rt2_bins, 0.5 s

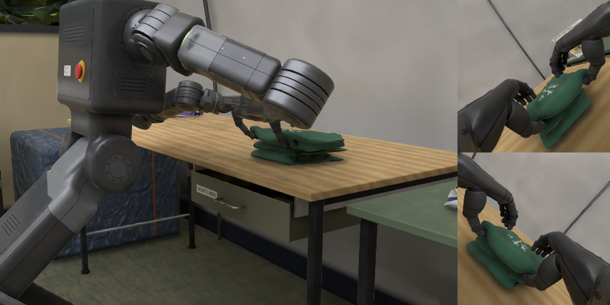R 438 -149 871, 57 23 -79, 73 29 62, 53, tips 15 12 124, 21 81 125, 4 80 125, -12 80 122, -27 81 109. L 437 -26 871, 57 -23 -79, -73 29 -61, 53, tips 15 -12 124, 21 -81 125, 4 -80 125, -13 -78 122, -28 -80 110. Base. Camera -448 -1191 1062, 55 82 -18, 83 -55 0

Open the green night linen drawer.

0 124 125 135 126 133 129 120 128 128 128 128 127 128 128 128 128 128 128 128 128 128 128 124 130 135 130 133 127 122 128 127 128 128 128 128 128 128 128 128 128 128 128 128 128 128 128 128
